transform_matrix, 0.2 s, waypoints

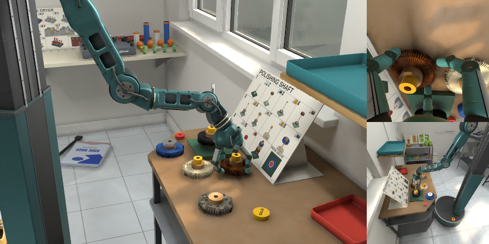R 517 143 29, 4 5 -100, -99 16 -3, 88, tips 0 -66 152, 25 14 149, -53 31 152. Base. Camera 578 -1120 749, -15 90 -40, 99 16 0
matrix: -0.163 -0.986 0.042 0.517 -0.985 0.165 0.054 0.143 -0.060 -0.033 -0.998 0.029; gripper: 0.088; thumb: 0.000 -0.066 0.152; index: 0.025 0.014 0.149; middle: -0.053 0.031 0.152
base: 0.000 0.000 0.000

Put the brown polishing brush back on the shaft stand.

matrix: -0.163 -0.986 0.042 0.515 -0.985 0.165 0.055 0.144 -0.061 -0.032 -0.998 0.061; gripper: 0.072; thumb: 0.000 -0.045 0.152; middle: -0.026 0.016 0.149
